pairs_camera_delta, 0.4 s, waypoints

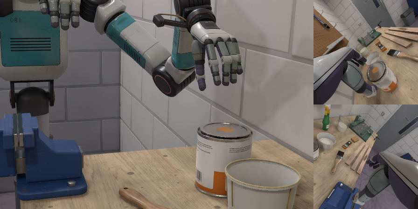R -159 -151 811, -2 97 25, 30 24 -92, 93, tips 15 -10 122, 21 103 119, 4 105 123, -13 105 119, -28 101 98. L 110 -46 921, 7 100 -4, -29 6 95, 75, tips 15 -2 122, 21 -92 122, 4 -93 123, -13 -93 119, -28 -92 103. Camera 379, 2 -97 -24

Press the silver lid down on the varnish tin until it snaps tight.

R: position x=+0 y=+1 z=+0 rotation rx=-0.1 ry=+0.1 rz=+0.0 | L: position x=-18 y=-21 z=+51 rotation rx=-6.9 ry=+0.6 rz=-1.7 grip=+1 thumb thumb_x=+0 thumb_y=+0 thumb_z=+0 index index_x=+0 index_y=+1 index_z=+0 middle middle_x=+0 middle_y=+0 middle_z=+0 ring ring_x=+0 ring_y=+0 ring_z=+0 little little_x=+0 little_y=+0 little_z=+0
